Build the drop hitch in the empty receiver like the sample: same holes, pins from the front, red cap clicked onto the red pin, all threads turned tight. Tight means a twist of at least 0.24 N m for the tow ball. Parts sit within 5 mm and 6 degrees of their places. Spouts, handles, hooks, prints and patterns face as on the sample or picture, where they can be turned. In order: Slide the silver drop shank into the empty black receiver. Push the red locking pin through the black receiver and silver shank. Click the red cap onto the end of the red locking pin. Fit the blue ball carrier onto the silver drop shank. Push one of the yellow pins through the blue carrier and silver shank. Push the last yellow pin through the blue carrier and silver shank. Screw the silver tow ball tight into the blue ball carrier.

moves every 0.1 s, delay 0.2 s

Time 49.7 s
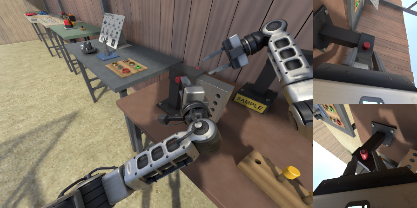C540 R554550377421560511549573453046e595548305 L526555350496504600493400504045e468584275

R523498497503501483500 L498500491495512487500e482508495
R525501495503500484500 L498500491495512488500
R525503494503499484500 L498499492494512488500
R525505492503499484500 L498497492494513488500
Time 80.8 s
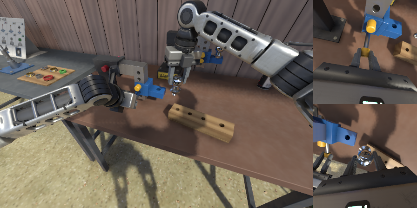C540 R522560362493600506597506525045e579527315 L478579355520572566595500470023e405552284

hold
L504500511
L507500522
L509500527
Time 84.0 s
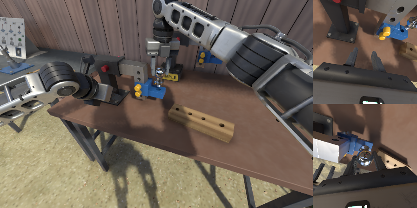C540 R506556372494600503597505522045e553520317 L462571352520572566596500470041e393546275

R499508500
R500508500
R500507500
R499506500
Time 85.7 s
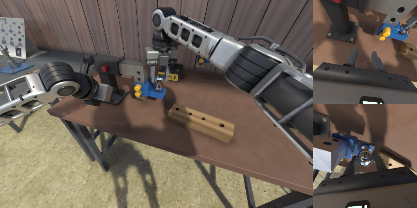C540 R505564372495600502597505522045e554525317 L462571353520572566596500470041e393546275

R500500500498548501500
R500500500497554501500
R500500500497556501500e500500499
R500500499497556501500
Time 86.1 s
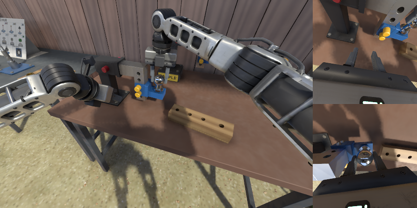C540 R505565372495600503597506476045e554525317 L462571353520572566595500470041e393547275

R500500500497556502500
R500500500497556502500
R500500500497556502500
R499500500498556502500e500499501
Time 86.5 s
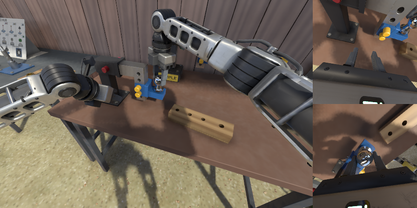C540 R505565372495600502547504412045e554526317 L462572353520572566596500470041e393547275

R499500500498556502500
R500500500498556502500
R500500500498556501500
R500500500497556501500
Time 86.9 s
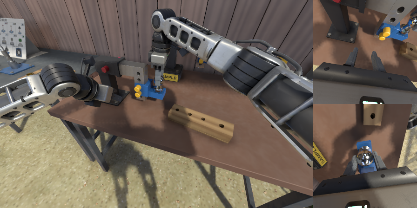C540 R505565372495600502467500406045e553526317 L462572353520572566596500470041e393547275

R500500500497556502500
R500500500497556502500e502502500
R500500500497556502500
R500500500497556502500
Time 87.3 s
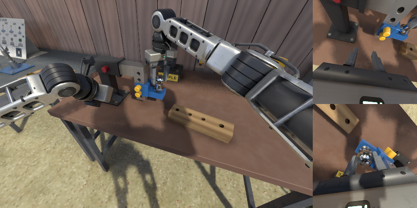C540 R505565372495600502408496461045e553528317 L462571353520572566596500470041e393547275

R500500500498556502500
R500500500498556502500e501502501
R500500500498556502500
R500500500498557502500
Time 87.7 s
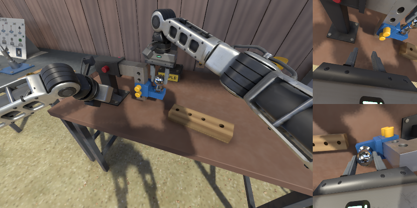C540 R505565372495600502409495542045e552529317 L462571353520572566596500470041e393547275

R500500500498557502500
R500500501498556502500e502502500 Le501500500
R500500501498556502500
R500500501499556502500
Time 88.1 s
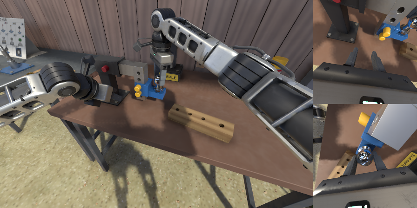C540 R505565372496600502471497596045e551529317 L462571353520572566596500470041e393547275

R500500501499552501500
R500500500500533501500
R500500500501512500500
hold
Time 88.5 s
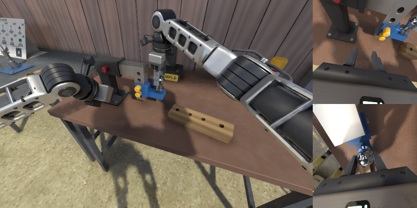C540 R505565372495600501549501587045e551531317 L462571353520572566596500470041e393547275

hold
R500502501501489499510
R500502501502475499508
R500502500503460498500e504495501
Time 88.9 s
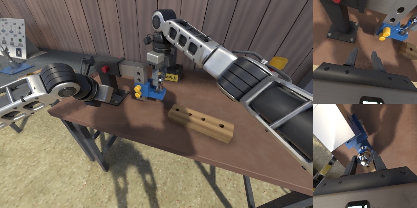C540 R505565372494600502558502581045e551531317 L462571353520572566596500470041e393547275

R501500500503450498500
R501498500503445499500
R500500500503444499500
R500500500503444498500
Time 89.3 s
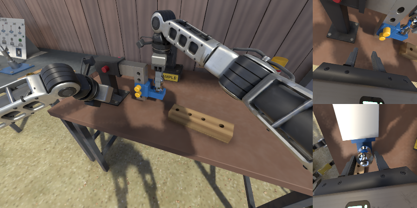C540 R505566372495600503508498600053e552530317 L462571353520572566596500470041e393547275

R500500500503444498500
R499499500503444498500
R500499500503444499500
R500500500502444499500
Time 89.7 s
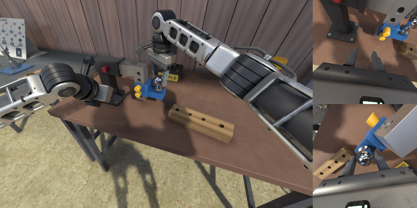C540 R505566372495600503431495573053e553529317 L462571353520572566596500470041e393547275

R500500500502444498500e500495501
R499499500503444498500
R500499500503444499500
R501501500503444499500
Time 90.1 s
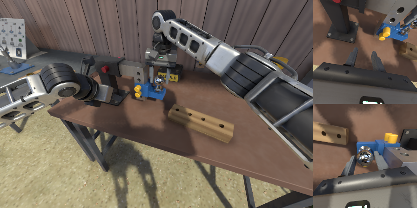C540 R505566372495600502400495498053e553528317 L462571353520572566596500470041e393547275

R500500500503444498500
R500500500503444498500e500495500 Le500500500
R500500500503444498500
R501500501503444499500
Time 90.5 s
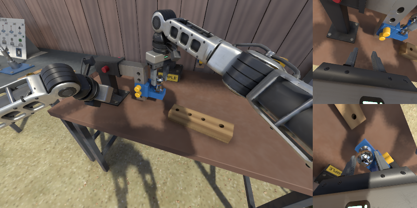C540 R505566372495600503434499425053e553528317 L462572353520572566596500470041e393547275

R500499500502444499500
R500499500503445498500
R500500500503444498500
R500500500503444498500
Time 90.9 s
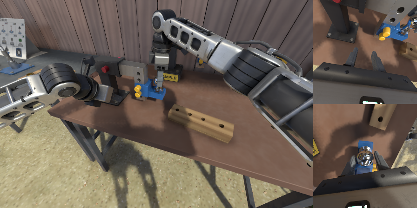C540 R505566372495600502512503401053e553526317 L462571353520572566596500470041e393547275

R500500500503444499500e503494500
R500500500503444499500
R500499500503448499500
R499499500502467499500
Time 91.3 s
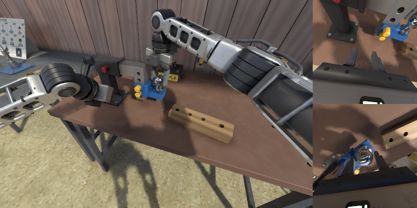C540 R505565372495600502581505442053e554525317 L462571353520572566596500470041e393547275

R500500500
R500500500500498500500
hold
hold
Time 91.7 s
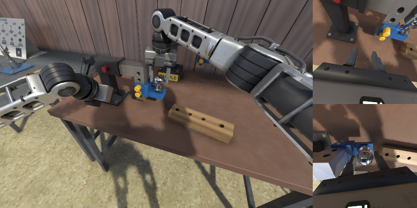C540 R505565372495600503599505488053e554525317 L462571353520572566596500470041e393547275

R500501500500501500460
R500501500500503500460
R500500500499512500460
R500500500499524500490
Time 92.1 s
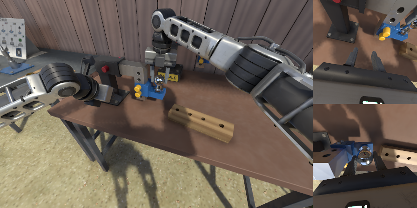C540 R505565372495600503599505488046e554525317 L462571353520572566596500470041e393547275

R500500500498538501490
R500500500497550502490
R500500500497555502500
R500500500497556502500
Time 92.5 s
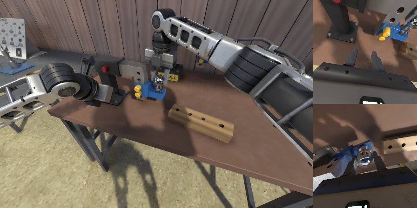C540 R505565372495600502585505447045e554525317 L462571353520572566596500470041e393547275

R500500500498556502500e501501501
R500500500498556502500
R500500501498556502500
R500500501498556502500
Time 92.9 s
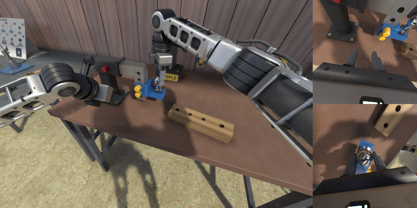C540 R505565372495600502518503402045e553526317 L462571353520572566596500470041e393547275

R500500501498556501500e501500500 Le500500500
R500500501498556501500
R500500501498556501500
R500500500498556501500
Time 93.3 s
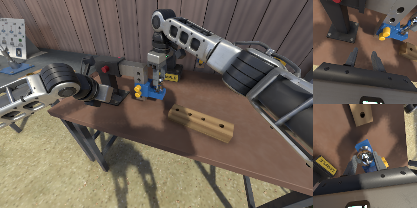C540 R505565372495600502439498420045e553527317 L462571353520572566596500470041e393547275

R500500500498556501500
R500500500498556501500e500501501
R500500501498557501500
R500500501497556501500
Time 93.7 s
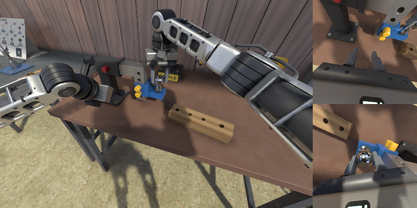C540 R505565372495600502401495491045e553528317 L462571353520572566596500470041e393547275

R500500500497556502500
R500500500498556502500e502501501
R500500500498556502500
R500500500498556502500
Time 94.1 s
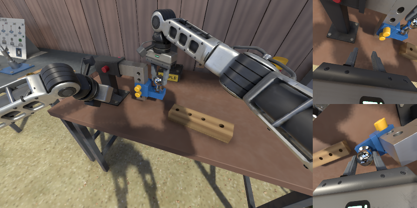C540 R505565372495600502427495568045e552529317 L462571353520572566596500470041e393547275

R500500500498556502500
R500500500498556502500
R500500500498556502500e502503500
R500500500498553501500
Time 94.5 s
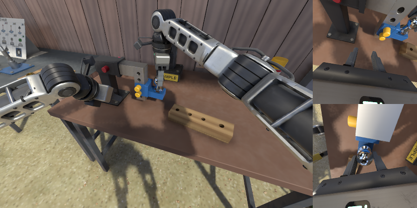C540 R505566372495600502501498600045e552530317 L462571353520572566596500470041e393547275

R500500500499533501500
R500500500500512500500
hold
hold
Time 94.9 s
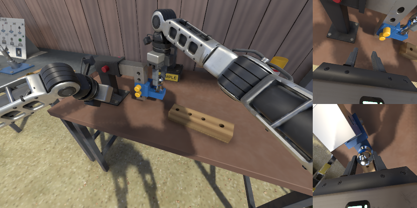C540 R505565372494600502558502582045e551531317 L462571353520572566596500470041e393547275

R500500500501488499510
R500500500502475499508
R500500500503461499500
R501500500503450499500
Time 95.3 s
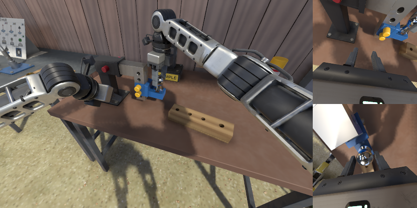C540 R505565372495600502548501588055e551530317 L462571353520572566596500470041e393547275

R500500500503445498500e502494501
R500500501503444498500
R500500500503444498500
R500500500502444499500
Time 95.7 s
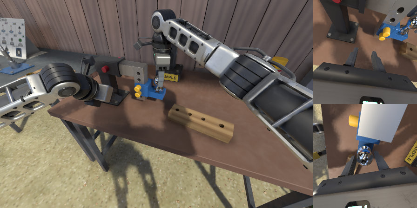C540 R505566372495600503477496597053e552530317 L462571353520572566596500470041e393547275

R500500500502444499500
R500500500503444499500
R500500500503444498500
R500500500503444498500e501495501
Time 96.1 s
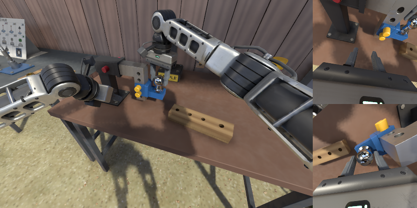C540 R505566372495600502412494548053e553529317 L462572353520572566596500470041e393547275

R499500500503444499500
R500500500503444499500
R500500500503444498500
R500500500503444498500
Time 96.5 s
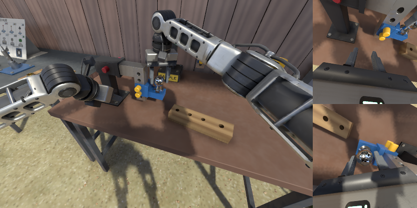C540 R505566372495600503406496467053e553528317 L462572353520572566596500470041e393547275

R500500500502444498500
R500500500502444498500
R500500500503444499500e502496500 Le500501500
R500500500503444499500
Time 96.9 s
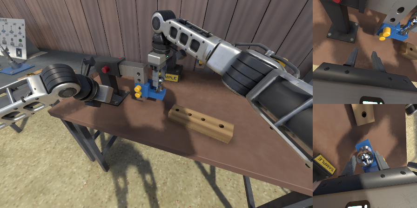C540 R505566372495600502461500408053e553528317 L462572353520572566596500470041e393547275

R500499500503444499500
R500500500503444498500
R500500500503444498500
R500500500503444499500
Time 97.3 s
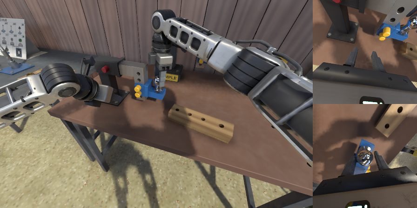C540 R505566372495600502542504409053e554526317 L462572353520572566596500470041e393547275

R500500500503444499500e503495500
R500500500503448499500
R500500500502467499500
R500500500
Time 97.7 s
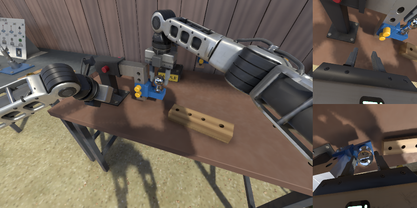C540 R505566372495600502595506470053e554525317 L462571353520572566596500470041e393547275

hold
hold
R500500500500501500460
R500500500500503500460
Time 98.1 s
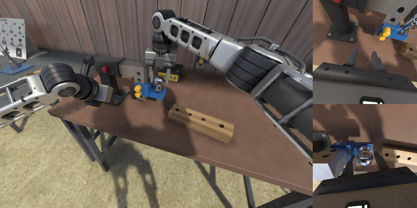C540 R505566372495600503599505489053e554525317 L462571353520572566596500470041e393547275

R500500500499512500490
R500500500499523501490
R500500500498538501490
R500500500497550501500
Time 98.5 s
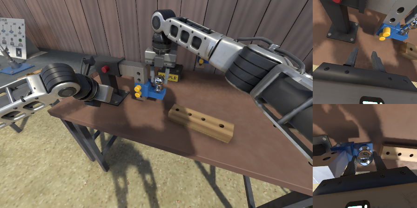C540 R505566372495600502597505476045e554525317 L462571353520572566596500470041e393547275

R500500500497555502500
R500500500497556502500
R500500500498556502500e501500501
R499500500498556502500 Le499497500
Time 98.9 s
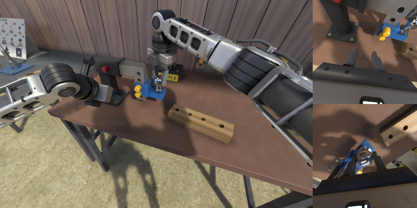C540 R505566372495600502556504417045e554526317 L462571353520572566596500470041e393547275

R499500500498556502500
R499500500498556502500
R500500501498556502500
R500500501498556501500
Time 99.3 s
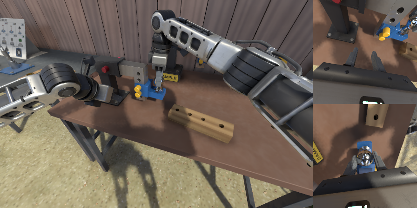C540 R505566372495600502477501403045e553526317 L462571353520572566596500470041e393547275

R500500501498556501500
R500500501498556501500e500501501
R500500501498556501500
R500500501498557501500
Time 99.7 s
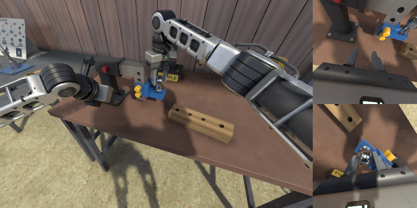C540 R505566372495600502413496452045e553528317 L462572353520572566596500470041e393547275

R500500500498557501500
R500500500498556502500e501501500 Le499500500
R500500500498556502500
R500500500497556502500
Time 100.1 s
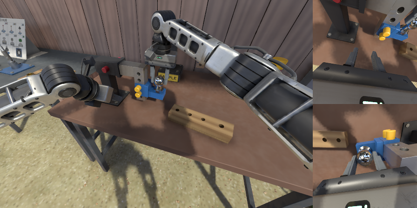C540 R505566372495600502406495533045e553529317 L462572353520572566596500470041e393547275

R500500500497556502500
R500500500498556502500
R500500500498556502500e503502500
R500500500498556502500
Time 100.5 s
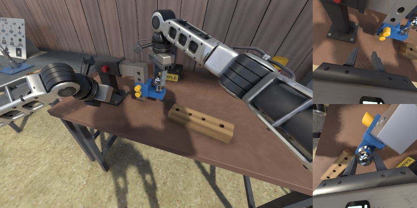C540 R505566372495600502461497592045e552529317 L462571353520572566596500470041e393546275

R500500501498556502500
R500500500498552501500
R500500500499533501500
R500500500500513500500
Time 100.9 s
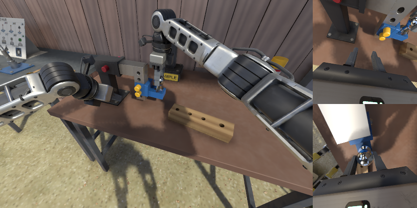C540 R505565372495600502541501591045e551530317 L462571353520572566596500470041e393546275

hold
hold
R500500500501488499510
R500500500502474499508
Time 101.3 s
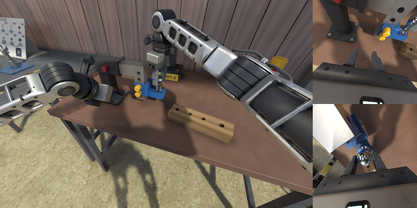C540 R505565372495600502559502581045e551531317 L462571353520572566596500470041e393546275

R500500500503460499500
R501500500503450499500e504496501
R500500500503445498500
R500500500503444498500
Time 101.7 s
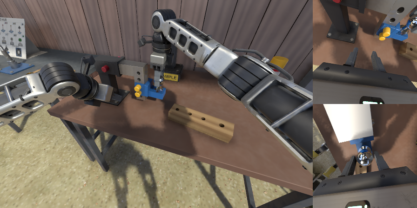C540 R505566372495600502518499598053e552531317 L462571353520572566596500470041e393546275

R500500500503444499500
R500500501503444499500
R500500500503444498500e501495501
R499500500503444498500
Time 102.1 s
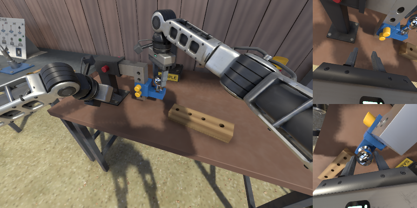C540 R505566372495600503440495579053e553529317 L462571353520572566596500470041e393546275

R500499500503444498500
R500500500502444498500
R500500500502444498500
R500500500502444499500
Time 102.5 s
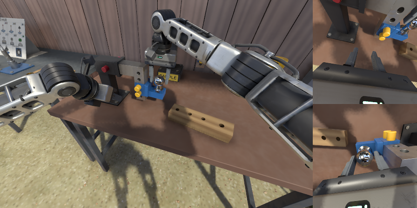C540 R505566372495600503400495508053e553528317 L462571353520572566596500470041e393546275

R500500500503444499500e503496500 Le500499500
R501500500503444499500
R500500500503444498500
R500500500503444498500
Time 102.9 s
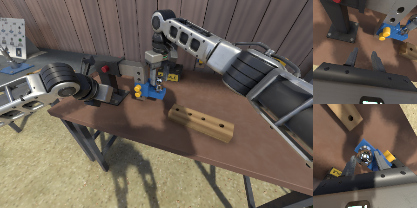C540 R505566372495600502427498432053e553527317 L462571353520572566596500470041e393546275

R500500500503444499500
R500500500503444499500
R500500500503444498500e502496499
R500500500503444498500
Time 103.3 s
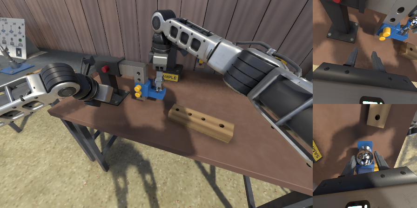C540 R505566372495600502501502400053e554527317 L462571353520572566596500470041e393546275

R500500500503444499500
R500500500503444499500
R500500500503445498500
R500500500503448498500
